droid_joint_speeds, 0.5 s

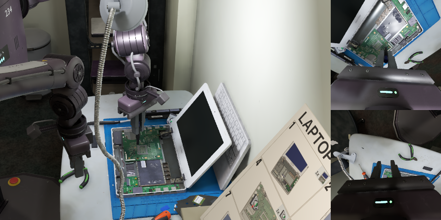R joints 115 43 -120 128 -69 7 -48, 366 -161 150, 0 0 -100, -64 77 0, 26. L joints 105 19 -114 97 -69 11 137, 468 54 131, 1 0 -100, -50 -87 0, 11. Torso joints 558. Base. Camera 718 -893 916, -14 79 -59, 98 21 4

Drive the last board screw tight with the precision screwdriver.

[0.00, 0.00, 0.00, 0.00, 0.00, 0.00, 0.00, 0.76, -0.05, -0.01, -0.02, -0.02, 0.03, -0.04, -0.01, 1.00, 0.000, 0.000, 0.000, 0.000]
